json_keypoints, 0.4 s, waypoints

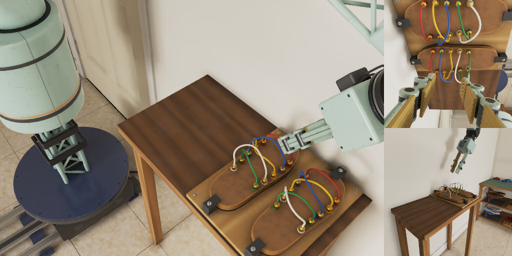R 272 -823 223, 11 49 -86, -98 21 0, 49. Base. Camera -177 -1022 760, 42 50 -75, 76 -65 0
{"arm": {"points": [259.0, -881.7, 326.6, 305.8, -830.1, 222.9, 237.9, -815.3, 222.9]}, "base": [0.0, 0.0, 0.000]}

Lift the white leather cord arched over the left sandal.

{"done": true}
